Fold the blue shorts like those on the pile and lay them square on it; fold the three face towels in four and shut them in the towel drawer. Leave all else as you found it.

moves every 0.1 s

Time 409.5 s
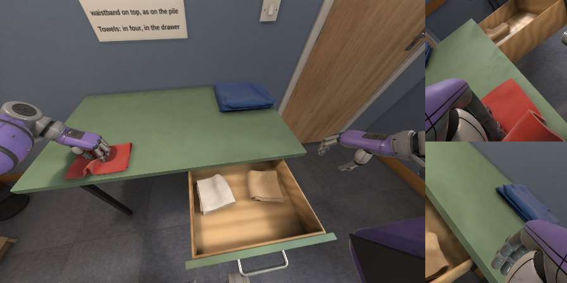C549 R595597316495600508445491583050t515514624i521579625m504580626r488580622e625548221 L395615332500600501401500487015t515476625i521446627m504446626r487453622e394559264 E491549

Lt500491499m500503499
Lt501483497i499509497m500504497
Lt501476494i498512495m500506496
Lt502474493i498513495
Lm501507497
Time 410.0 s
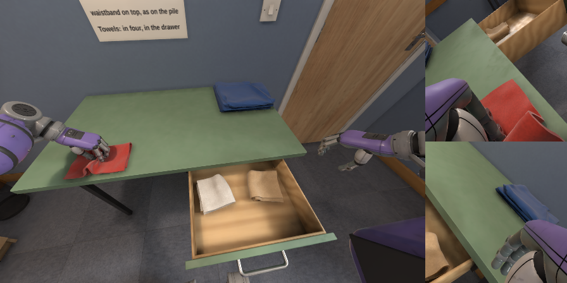C549 R595597316495600508445491583050t515514624i521579625m504580626r488580622e625548221 L395615331500600500401500487010t515473625i520449626m503448625r487453622e394559264 E491549

Li499513495
Lt502475492m501507497
Li499513494m500507497
Li500513495
hold
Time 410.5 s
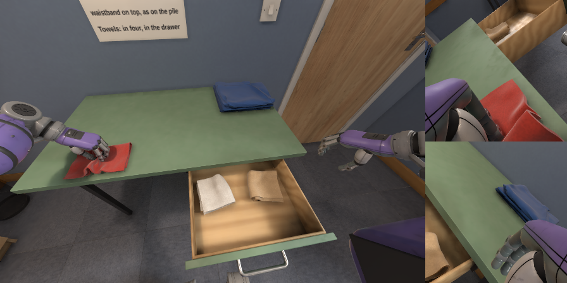C549 R595597316495600508445491583050t515514624i521579625m504580626r488580622e625548221 L395615331500600500401500487009t515473625i520449626m503448625r487452622e394559264 E491549

L500504500
Lm501507497
Lm501507497
Lt501474492
Li498513494
Lm501507497
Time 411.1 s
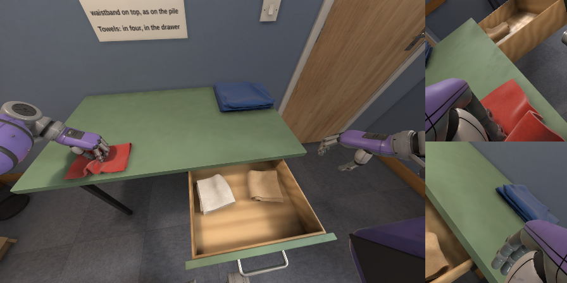C549 R595597316495600508445491583050t515514624i521579625m504580626r488580622e625548221 L395615332500600501401500487008t516473625i522450626m503449625r487452622e394559264 E491549

hold
hold
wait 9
L500500499
L500496499e497495498
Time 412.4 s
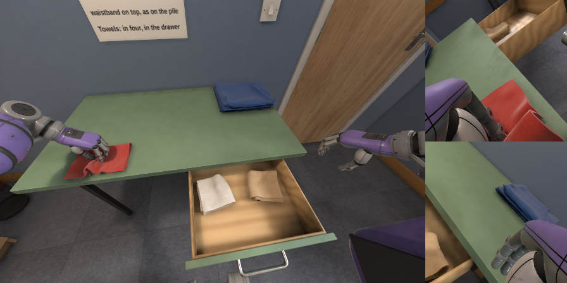C549 R595597316496600508445491583050t515514624i521579625m504580626r488580622e625548221 L395615331500600500401500487008t516472625i522449626m503449626r487452622e394559264 E491549

L500490499
L500484500500499500500
L500482500
L500482500
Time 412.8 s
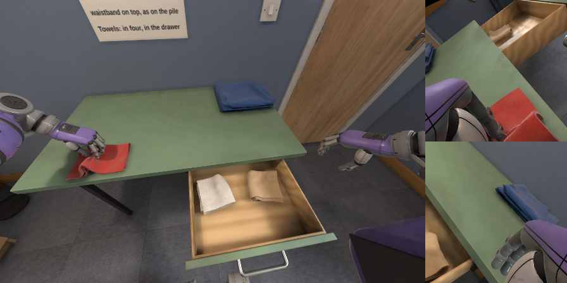C549 R595597316496600508445491583050t515514624i521579625m504580626r488580622e625548221 L395608331499600500401499486008t516472625i522449626m503449626r487452622e392556263 E491549

L500482499500500499500
L501483499
L502483498
L503483498
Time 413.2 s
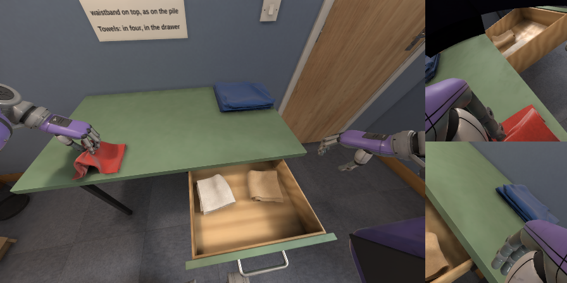C549 R595597316496600508445491583050t515514624i521579625m504580626r488580622e625548221 L396601331500600500401500486008t516472625i522449626m503449626r487452622e390554262 E491549

L503483497
L503483496
L505483496
L506484495
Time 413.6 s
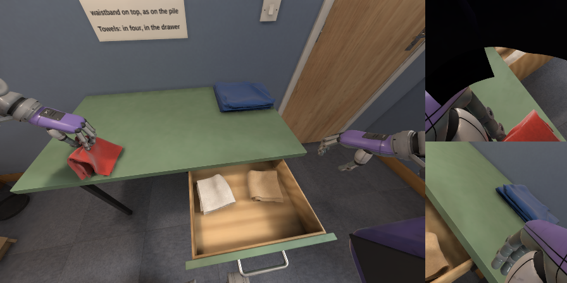C549 R596597316496600508445491583050t515514624i521579625m504580626r488580622e625548221 L398593329500600500401500486008t516472625i522449626m503449626r487452622e388552259 E491549

L507486494
L510488493499500500500
L511489493499500501500
L512490492
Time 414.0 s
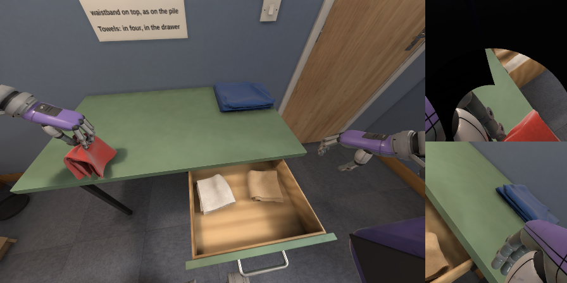C549 R595597316496600508445491583050t515514624i521579625m504580626r488580622e625548221 L402588326499600500401499486008t516472625i522449626m503449626r487452622e386551256 E491549

L514492492500500501500
L514493492500500502500e494494489
L514494491e495495491
L514495491499500501500
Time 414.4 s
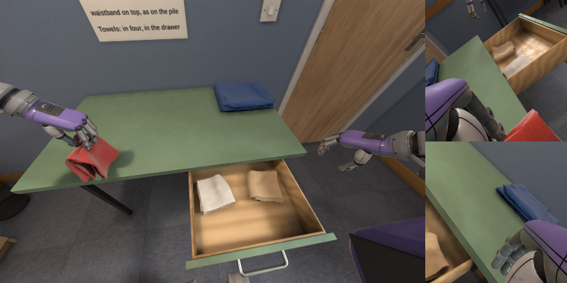C549 R595598316495600508445491583050t515514624i521579625m504580626r488580622e625548221 L408585322496600500401496486008t516472625i522449626m503449626r487452622e384550252 E491549

L511497493499500501500
L508498495500500501500
L504499498
hold
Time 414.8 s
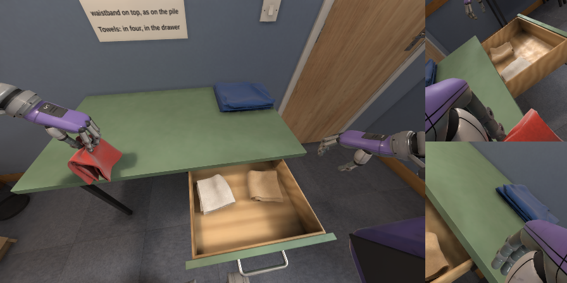C549 R595598316496600508445491583050t515514624i521579625m504580626r488580622e625548221 L411585320495600499401495486008t516472625i522449626m503449626r487452622e383549250 E491549

L501500500
hold
L500500500
hold
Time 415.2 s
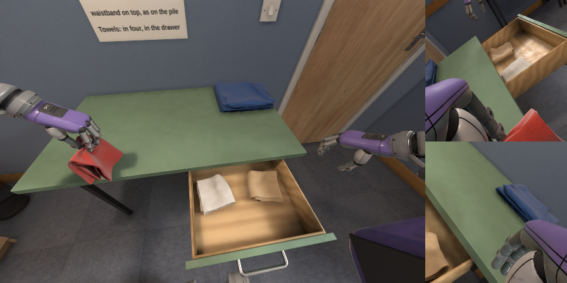C549 R595598316496600508445491583050t515514624i521579625m504580626r488580622e625548221 L411585320495600499401495486008t516472625i522449626m503449626r487452622e383550250 E491549

hold
hold
hold
hold
